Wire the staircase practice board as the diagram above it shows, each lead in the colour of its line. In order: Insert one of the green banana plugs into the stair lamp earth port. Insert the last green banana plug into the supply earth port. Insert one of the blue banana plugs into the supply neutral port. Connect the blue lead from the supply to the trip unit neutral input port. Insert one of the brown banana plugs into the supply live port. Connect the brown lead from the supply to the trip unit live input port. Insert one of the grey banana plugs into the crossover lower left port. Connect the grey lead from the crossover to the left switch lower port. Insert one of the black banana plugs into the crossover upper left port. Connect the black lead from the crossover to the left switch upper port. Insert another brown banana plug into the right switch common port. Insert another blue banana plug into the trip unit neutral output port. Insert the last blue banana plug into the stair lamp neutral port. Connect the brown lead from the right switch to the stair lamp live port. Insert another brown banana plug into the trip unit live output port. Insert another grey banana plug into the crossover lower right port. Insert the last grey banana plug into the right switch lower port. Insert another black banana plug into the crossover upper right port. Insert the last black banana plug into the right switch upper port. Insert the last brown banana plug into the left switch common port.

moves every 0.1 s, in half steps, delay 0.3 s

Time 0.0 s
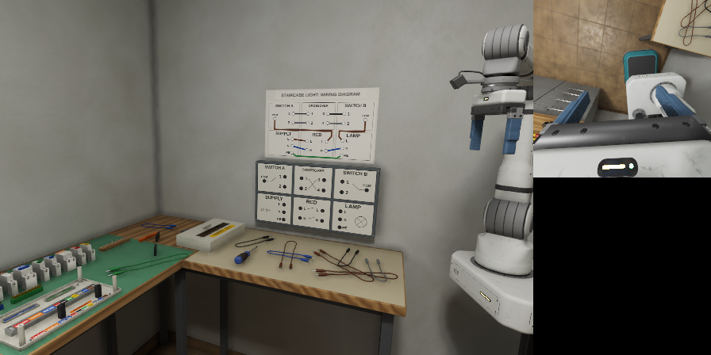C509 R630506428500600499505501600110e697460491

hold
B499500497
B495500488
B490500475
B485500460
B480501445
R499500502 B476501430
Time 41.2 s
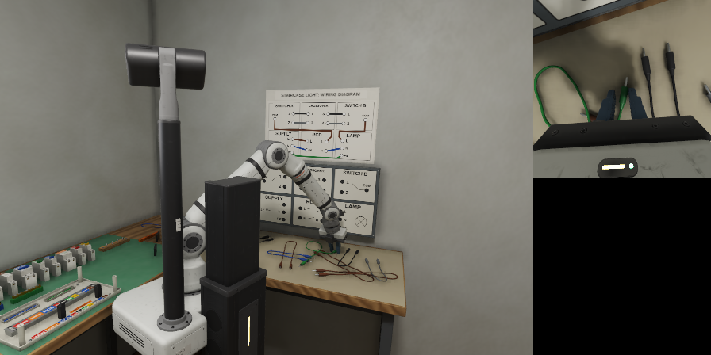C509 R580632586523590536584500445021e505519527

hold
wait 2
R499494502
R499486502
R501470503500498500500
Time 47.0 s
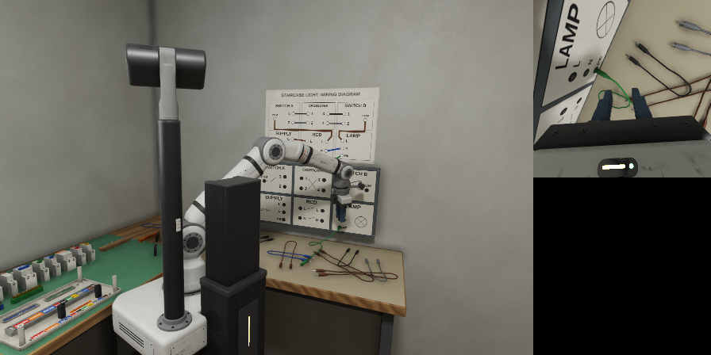C509 R583595586506597522515521403031e502516526

R443518461477576516500
R445518461476578513500
R445522461475578511500
R446526460472576507500
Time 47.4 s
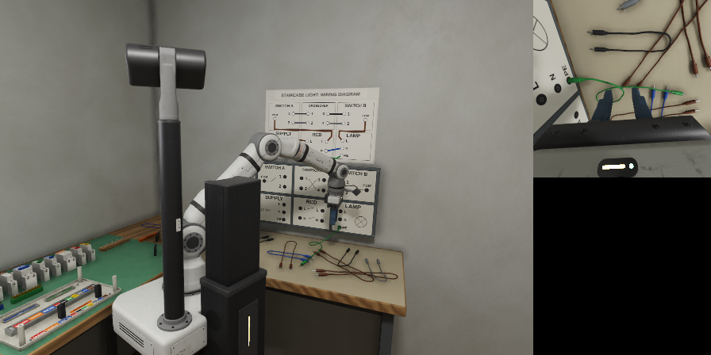C509 R573597578499600508456506410031e498512525

R447530458471576504500
R447534458471578500500
R448534456470576497500
R448536456468574494500
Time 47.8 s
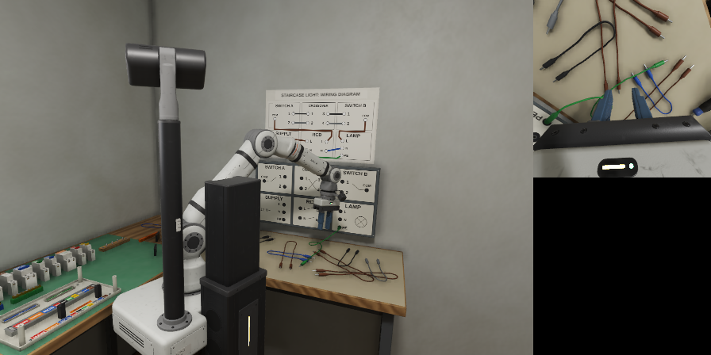C509 R561602569491599492414488450031e495509526

R450536457467574491500
R453538463469566490500
R461542466474556490500
R472544476479542493500
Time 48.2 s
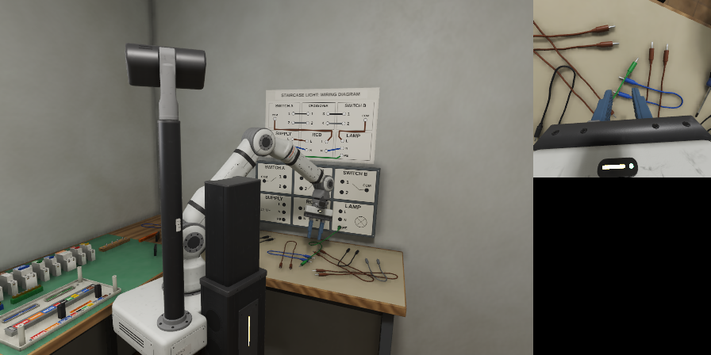C509 R550610559483596477402485508031e493508526

R483542485487526494500
R492532494493512497500
R496520498
R500510500
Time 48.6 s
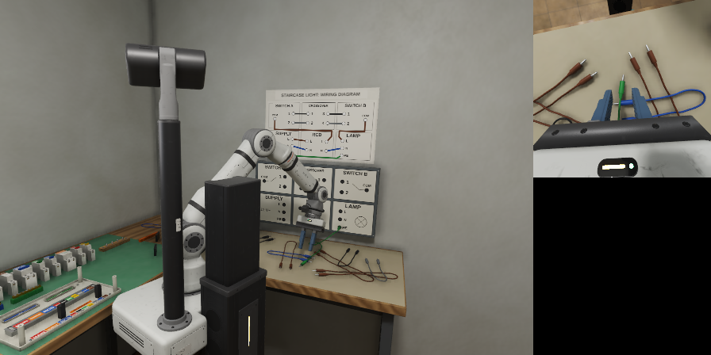C509 R541619552477592467414497550031e494510528

hold
hold
R498504499506506496500
R499510497510512492500
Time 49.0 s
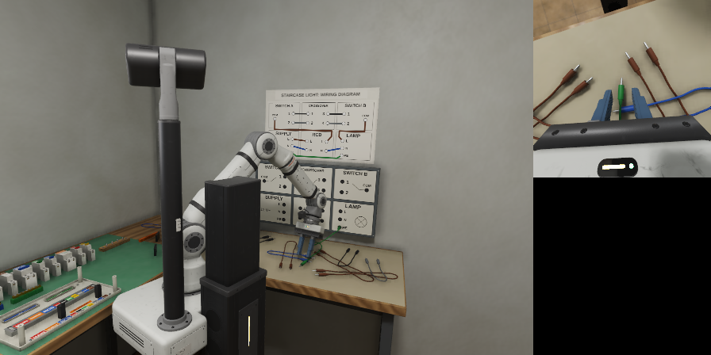C509 R540624551477591465417500555031e495512529

R501518494514516489500
R501524494517516488500
R501526498512512492500
R502526501506506496500
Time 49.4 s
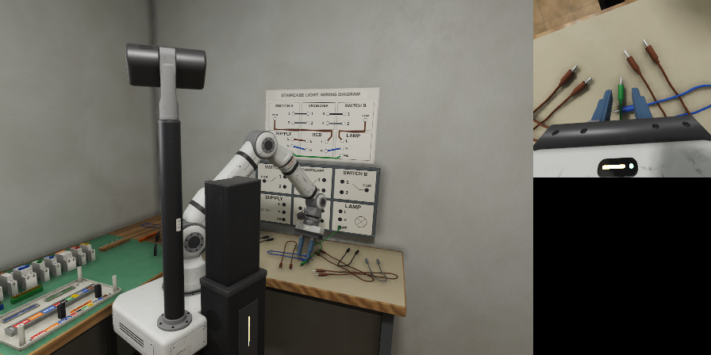C509 R540625551478593469419500559031e495510528

R501522503
R499514502
hold
R502502501
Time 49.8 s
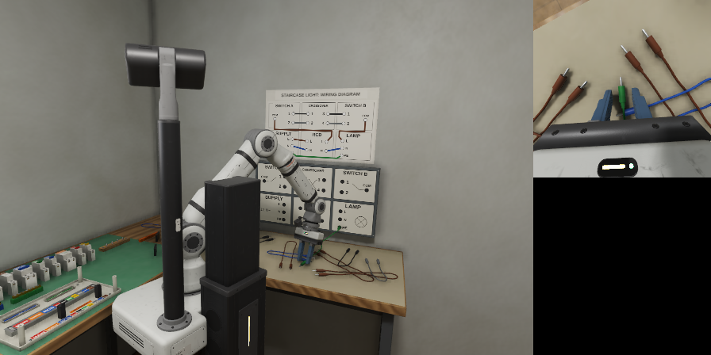C509 R541631550482596479425500566031e495510525

R502502501500498500468
hold
R502502501500500500500
hold
hold
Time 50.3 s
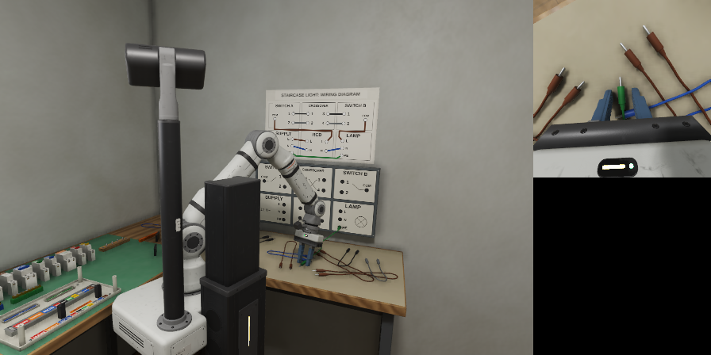C509 R540633550482596479424500565031e496510526

hold
hold
hold
R498494499
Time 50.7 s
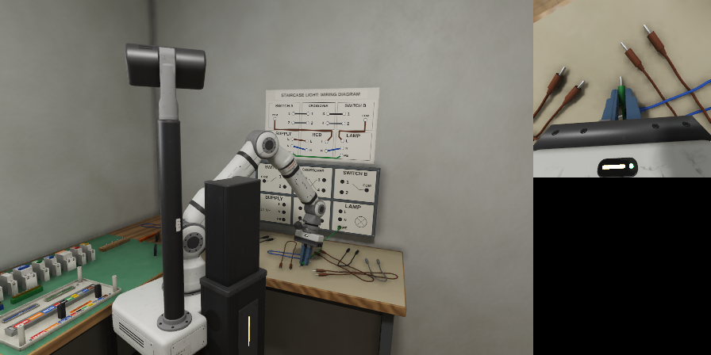C509 R541633550482596479424500565010e496510526

R497486501
R497472503502494501500
R496462509505486503500
R492464518512470503500
R488470530516454503500
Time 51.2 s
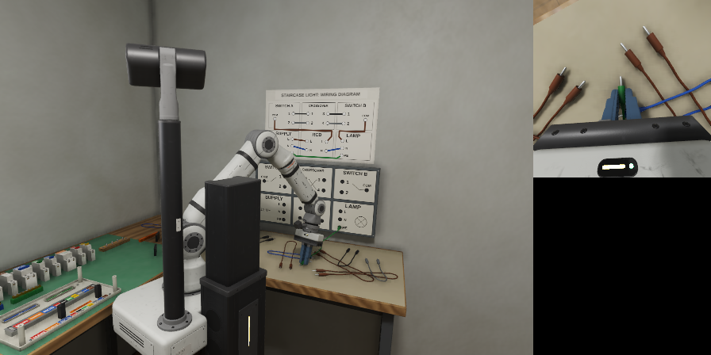C509 R540631550482596479424500565010e495510525

R485478542521440503500
R484484550523430502500
R482490549523426502500
R481490551524424500500
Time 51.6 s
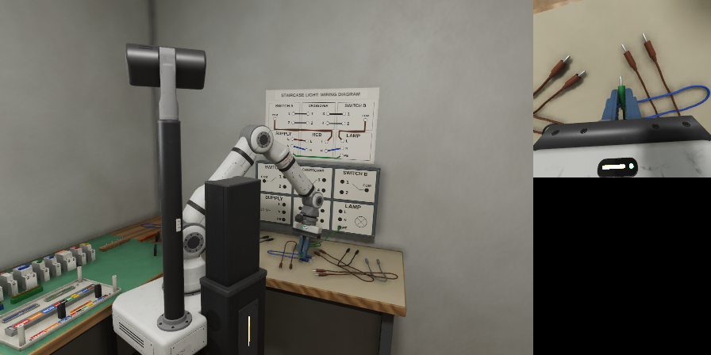C509 R539624554484597483412494547010e490505524

R483490552523422498500
R481488551521422497500
R481488551520422494500
R481490551519422491500
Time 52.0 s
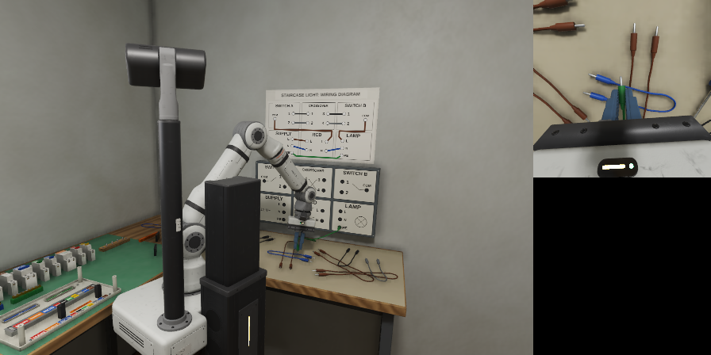C509 R535621565490599493401489492010e485502525

R483488552517424488500
R483488552515424487500
R481488551515422487500
R482488549514422484500
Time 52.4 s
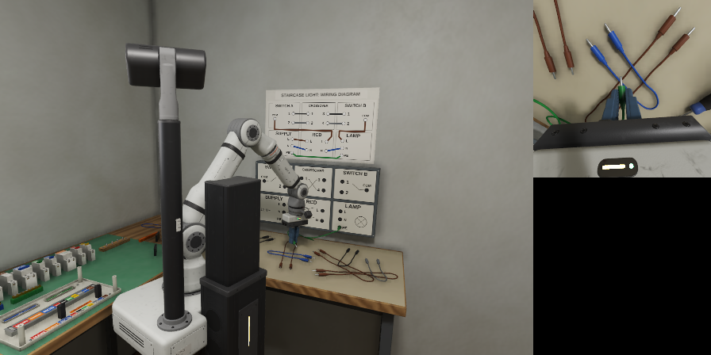C509 R531619576495600504422499437010e480500526

R482488549514424480500
R483488552512424479500
R483488552511424476500
R483488552509424476500
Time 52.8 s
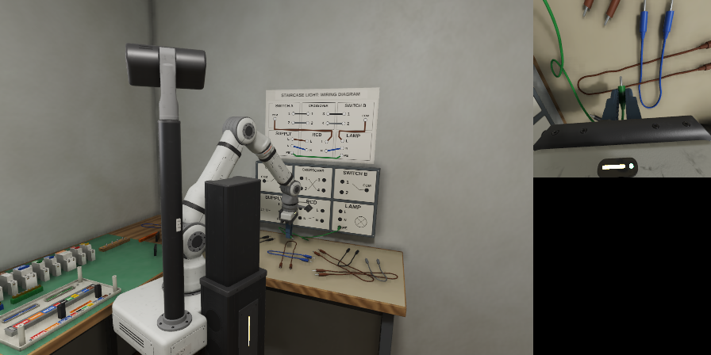C509 R527616588501599514471514405010e476499527

R481488551508424473500
R481488551507426470500
R481488551505428469500
R484488550505430469500
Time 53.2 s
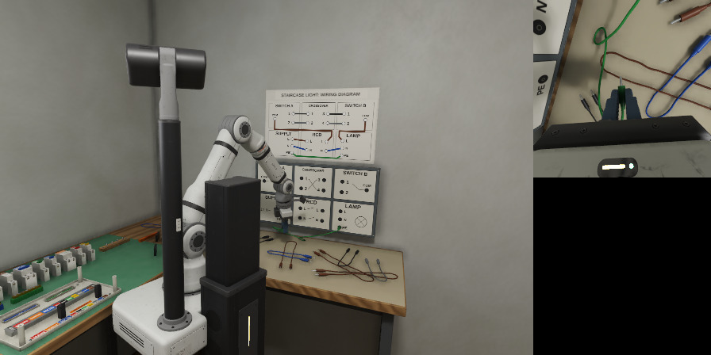C509 R522614599507597525530522407010e472498528

R488490550505438471500
R494494550503448475500
R500500548502466481500
R507506543501482489500
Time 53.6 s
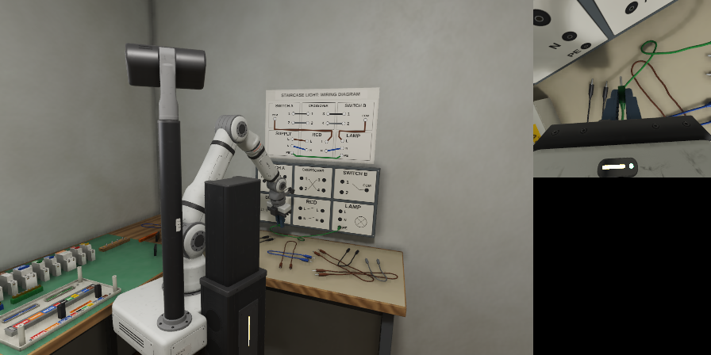C509 R518611610513593535578513439010e469498530

R508504530500492496500
R506504516
R504502506
hold
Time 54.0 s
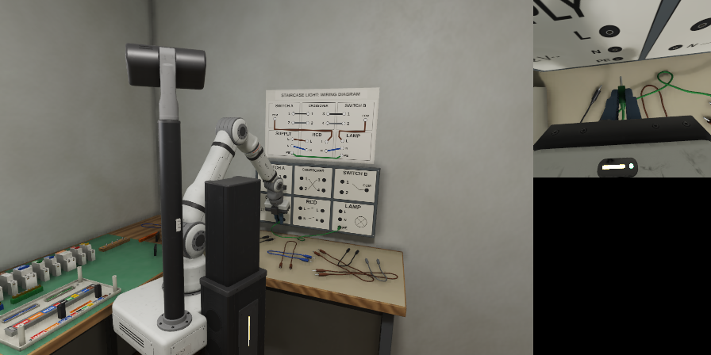C509 R518611620516590540593501462010e469500535

R500500500
hold
hold
R502500505
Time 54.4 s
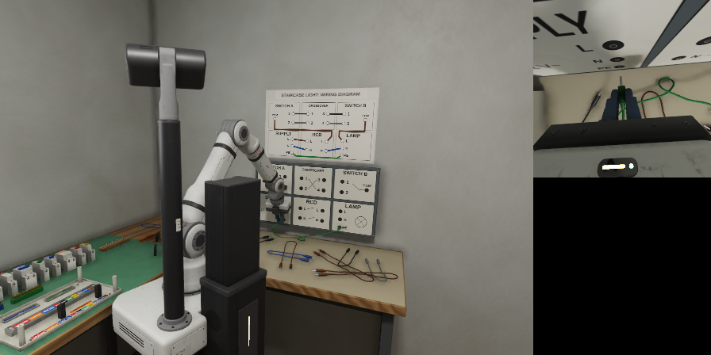C509 R519611622516590540593500463010e470501537

R503502508
R505502513503498499500
R505502518
R507500519
R507500519
R508500517
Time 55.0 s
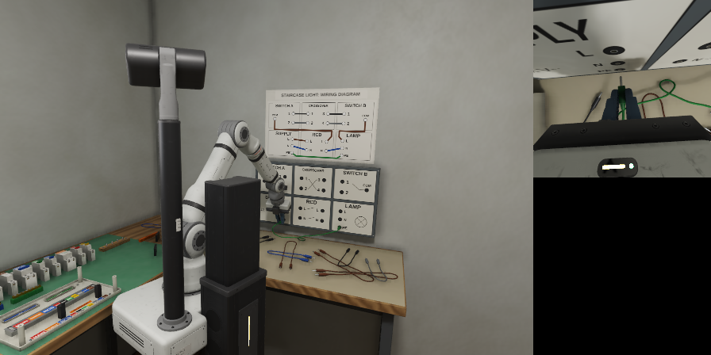C509 R520612624516590541593500464010e471502538

R508500517
R508500521
R508500521
R509500524
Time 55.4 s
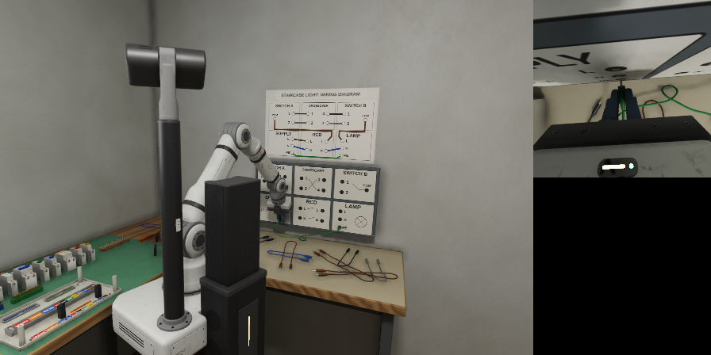C509 R521612627515590541593500464010e472504540

R509500524
hold
hold
R505500509
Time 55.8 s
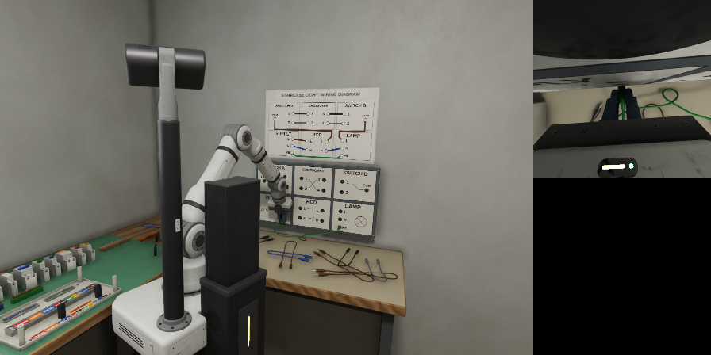C509 R522612630515590540593501464010e473506542

R502500501503500499513
R500500500
hold
hold
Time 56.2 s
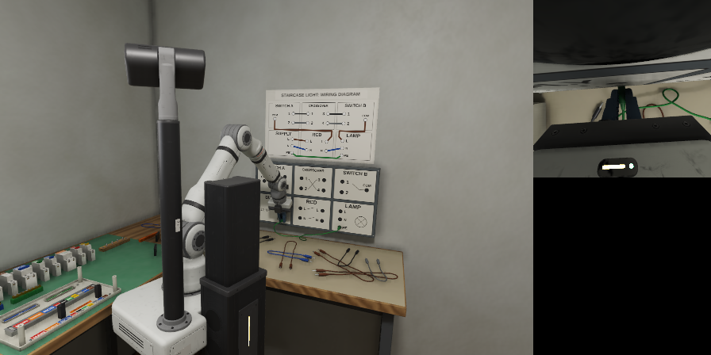C509 R522612630515590540593501464010e473506542

hold
hold
R498492495500500500509
R496482489
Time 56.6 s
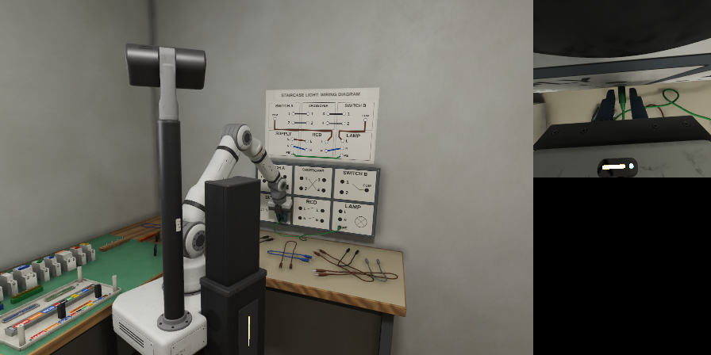C509 R522612630515590541593501464023e472505541

R494468480499510502500
R493460468499522506500
R493460453497538512500
R498466437495554515500
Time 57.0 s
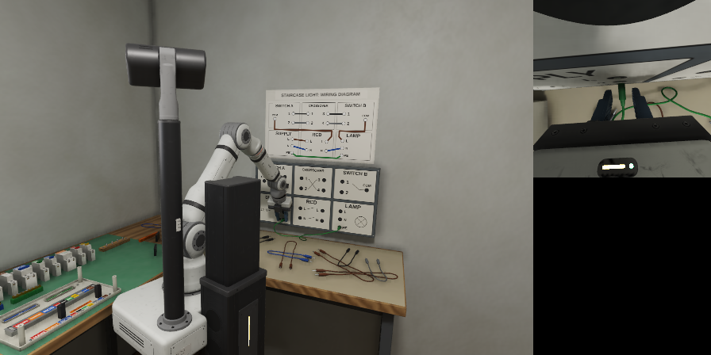C509 R521609628515590541593501463032e472504540

R507484419492564516500
R513502405489568515500
R521518393483572512500
R525530384480574510500
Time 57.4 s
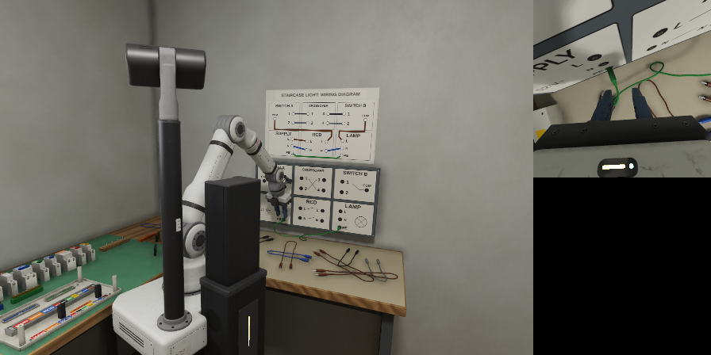C509 R520602617519592533576507435032e467498532

R530536379481574507500
R531536380482572501500
R538534385485572491500
R546534396490570484500
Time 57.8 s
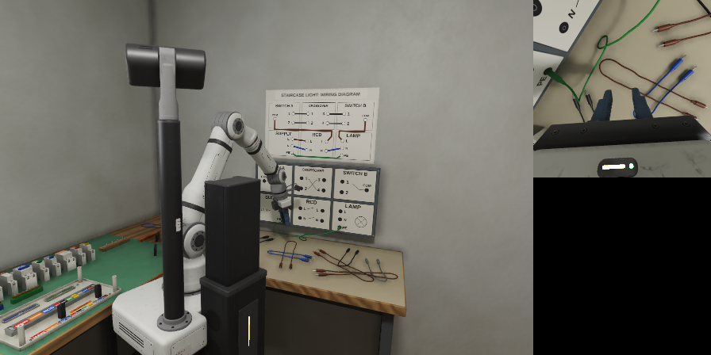C509 R525606593522597510531503405032e467495526

R553536410495564478500
R553540428498554475500
R542542451501538478500
R526540472502522486500
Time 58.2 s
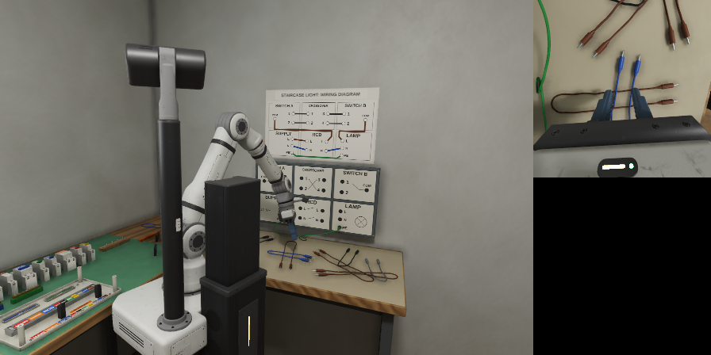C509 R535614569529595488478494403032e470495524

R513532486502510492500
R503522497
R500510500
hold
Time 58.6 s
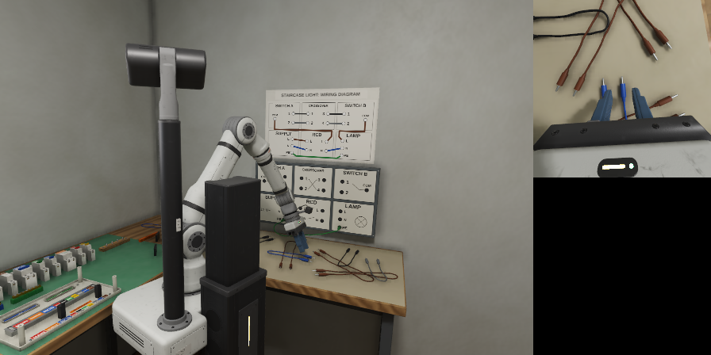C509 R543622559537591480454500411032e477499526

hold
R500506500
R503512499
R503518499501498503500
R503524499
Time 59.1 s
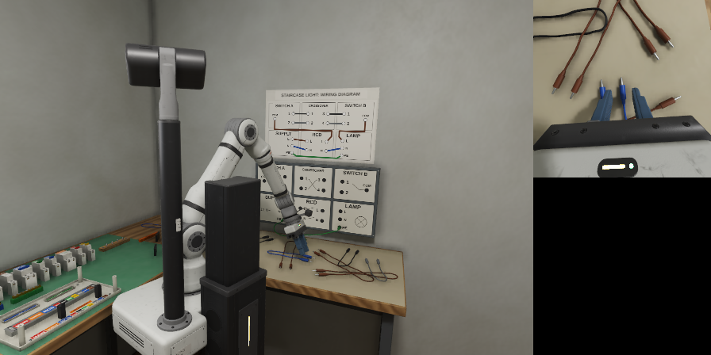C509 R543624559538590480454500411032e478500528

R501526498
R501524498
R500518500
R500512500
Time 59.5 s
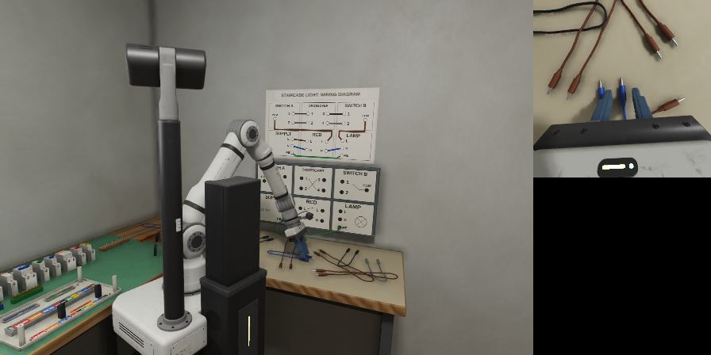C509 R543628559537591481454500411032e480502529

hold
hold
hold
R500502500500500500468
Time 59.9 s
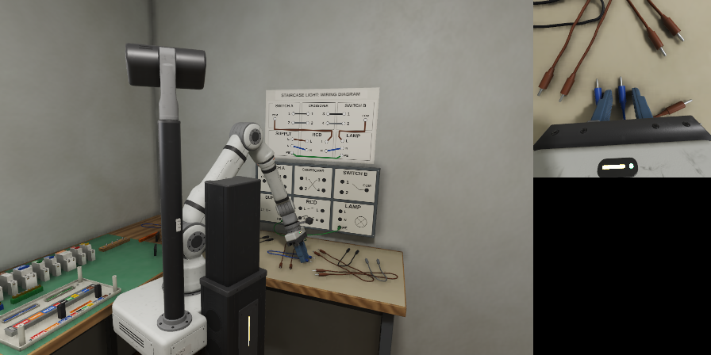C509 R543632559537591481454500411032e482504531

hold
hold
hold
hold
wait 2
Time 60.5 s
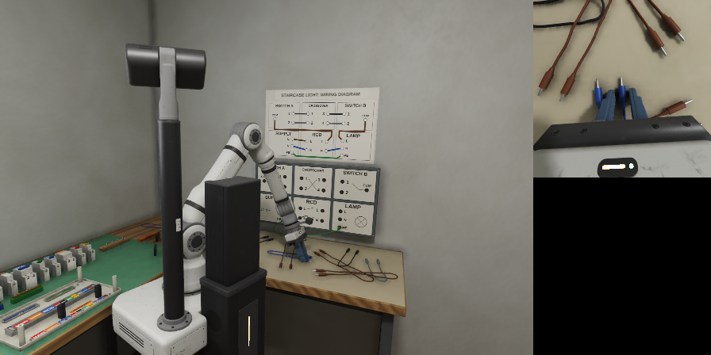C509 R543632559537591481454500411018e482504531

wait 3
R501496498
R501490498
R502478501500498500500
R501466503500496500500
R504448506500492500500
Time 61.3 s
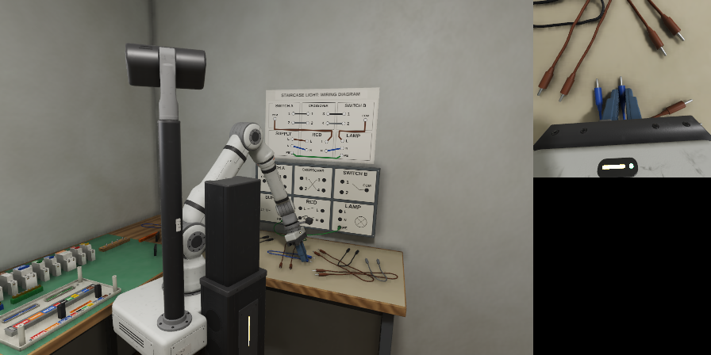C509 R543632559537591481454500411011e482504531

R506432507499488502500
R508414510499484502500
R511400514502480501500
R512388517502474501500
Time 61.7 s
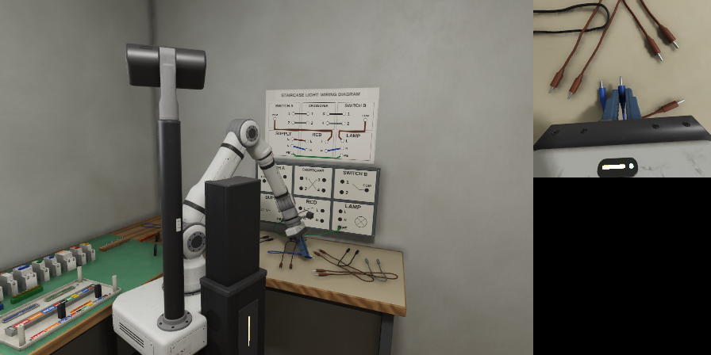C509 R544625559538591482458500409011e479500527

R513380519500470500500
R514378522498468499500
R514378522498468499500
R512376521500470500500
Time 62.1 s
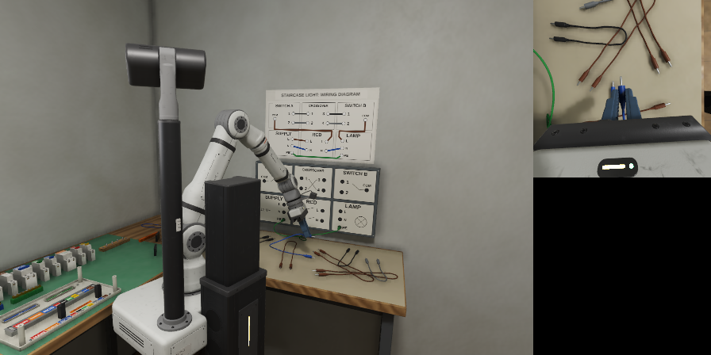C509 R546603562539591489472500404011e470493518

R510374520500470500500
R506376520500472500500
R504376520500472500500
R502376521500474500500
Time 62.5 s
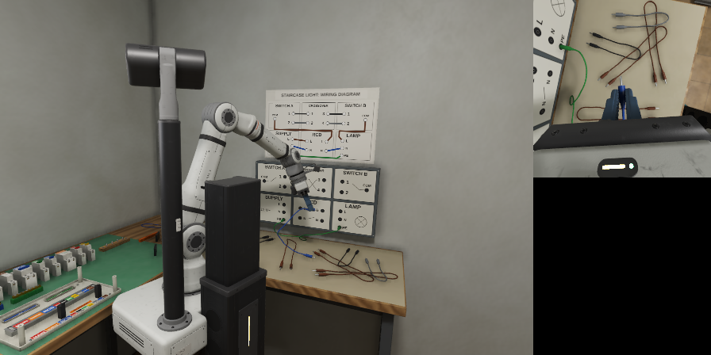C509 R549576567541591498496500400011e461488509

R500376520500474500500
R500376520500476500500
R501380518500476500500
R507394514501476498500
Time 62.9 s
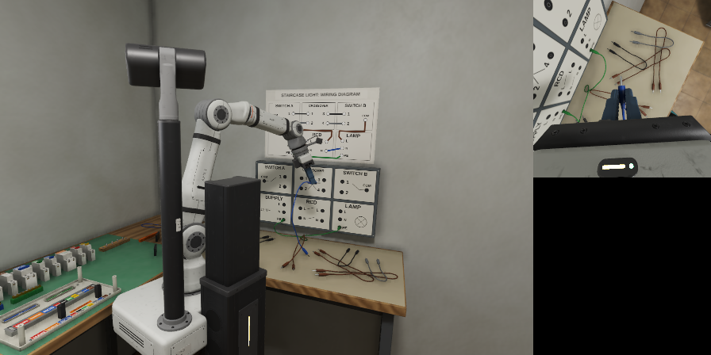C509 R549548571540591507517500401011e457486505

R514412509501476498500
R524442496500476500500
R537470486500478500500
R549498476501478498500
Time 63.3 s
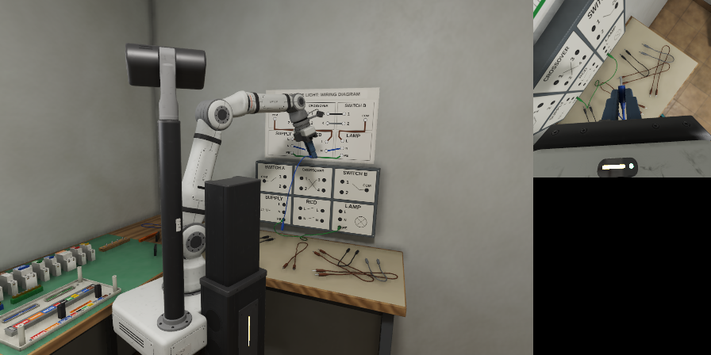C509 R549522575539591515535500406011e458487506

R554526470500478500500
R552556469500478500500
R547580475498478499500
R531592486498476499500
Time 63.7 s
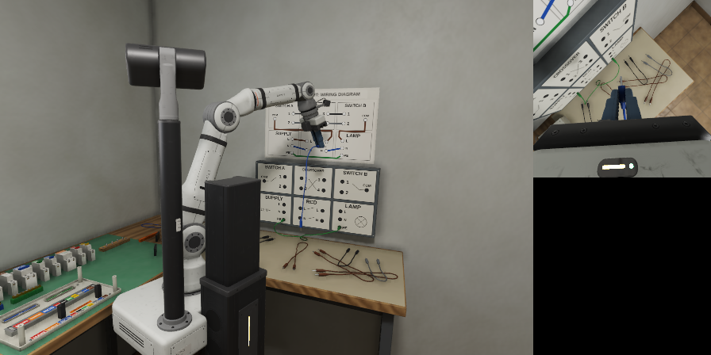C509 R557515572536591522551500414011e464488507

R517600497500474500500
R501604512500472500500
R486606525500472500500
R469604539500474500500
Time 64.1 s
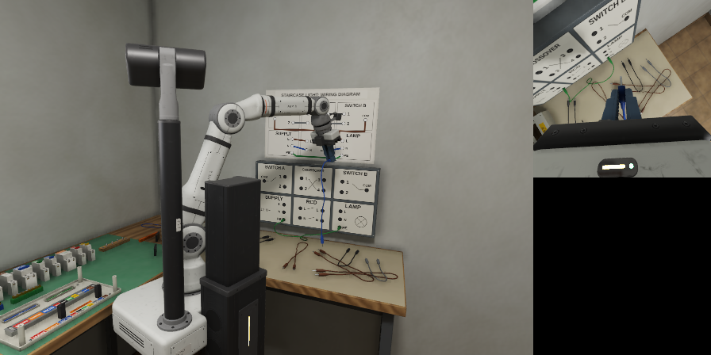C509 R567530567531591527566500425011e468489505

R454600547500478500500
R443592555500480500500
R437584559503482499500
R430574565503484499500
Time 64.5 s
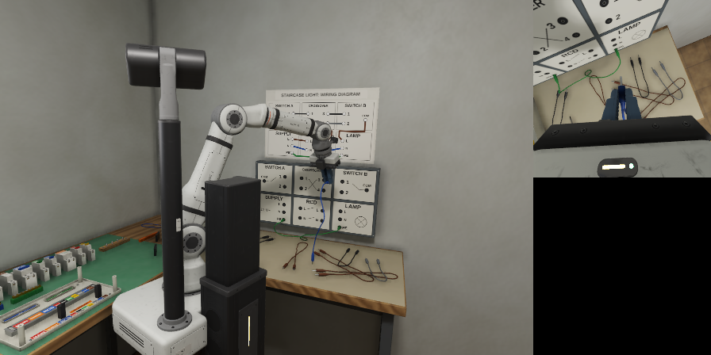C509 R564554572525591533580500440011e469490506

R424566568500488500500
R420564573500490500500
R418562572502490501500
R421560571502490501500
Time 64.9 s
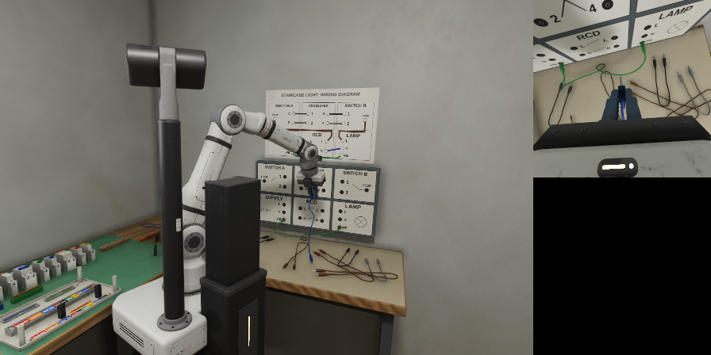C509 R551573585521590537587500451011e468490510

R424558573502492501500
R434554571502492501500
R446548565502492501500
R461538557500494500500
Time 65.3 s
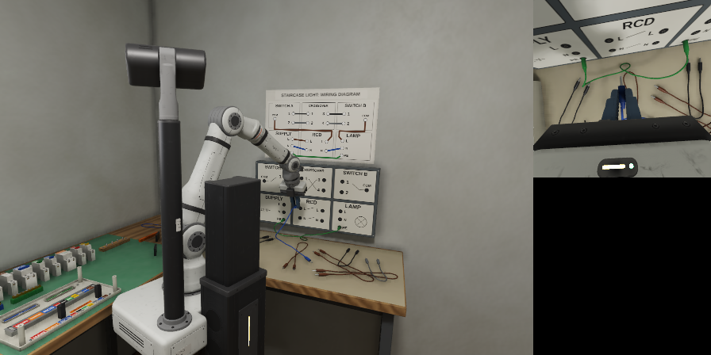C509 R533586601518590539591500458011e466491517

R473530549500496500500
R484520539
R494514528
R501508518
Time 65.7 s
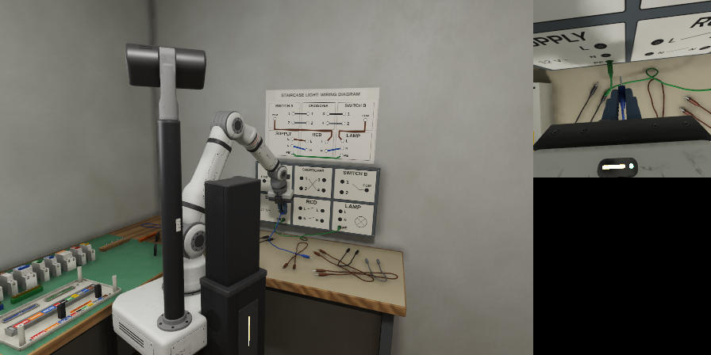C509 R521597615516590540593500462011e466495527

R504502511
hold
R500500500
hold
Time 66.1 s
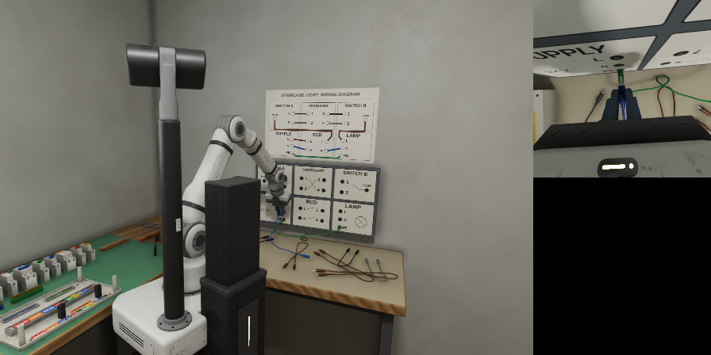C509 R519601622516590540593500463011e467498532

hold
R502500505501498498500
R502500510503498499500
R504502515
R506502516
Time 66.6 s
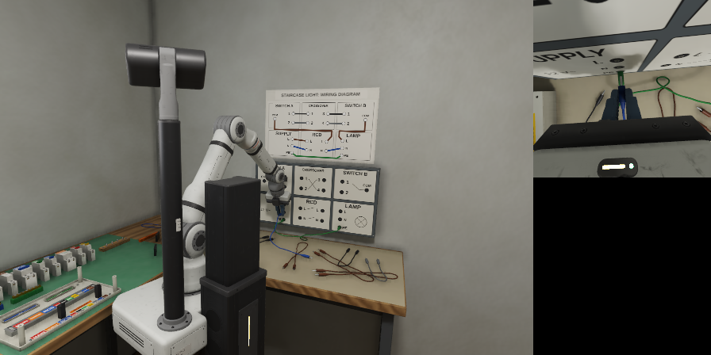C509 R519601622516590540593500463011e467498532

R505500518500498500500
R505500518
R508500517
R507500519
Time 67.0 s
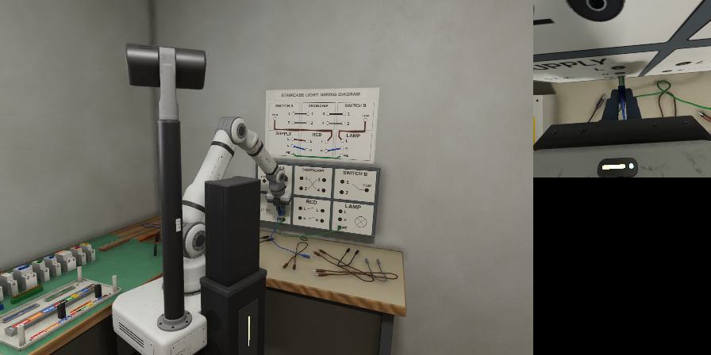C509 R520601625516590541593500464011e468499534

R508500521
R509500519
R508500521
R509500519
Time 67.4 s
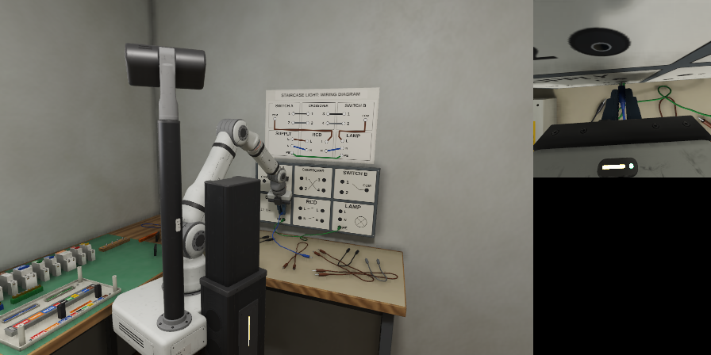C509 R521601629515590541594500465011e469501537

R509500519503500497500
hold
hold
R505500509
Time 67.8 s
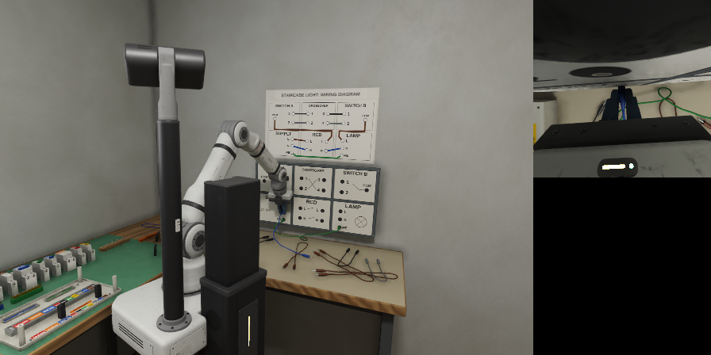C509 R522601630515590540594501465011e470502538

R500500500505500498512
hold
R499500497
hold
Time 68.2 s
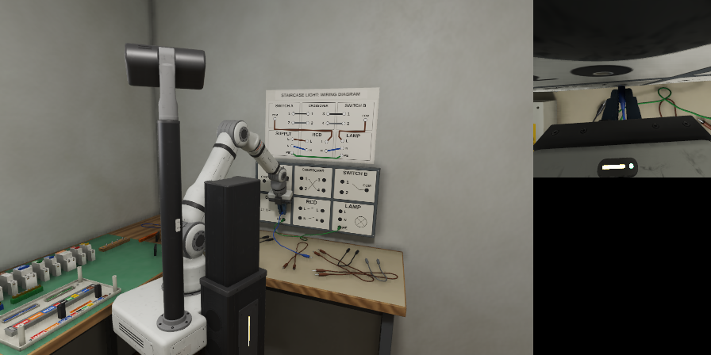C509 R522601630515590541594500465011e470502538

hold
hold
R499492497500500500509
R498482490500502500500
R500470476497512503500
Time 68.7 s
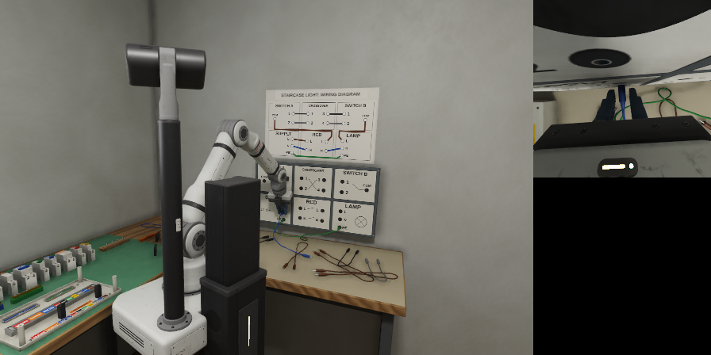C509 R522601630516589542594500465023e470501537

R507460461494524508500
R517454444492540512500
R527454429491556515500
R531464419489568515500
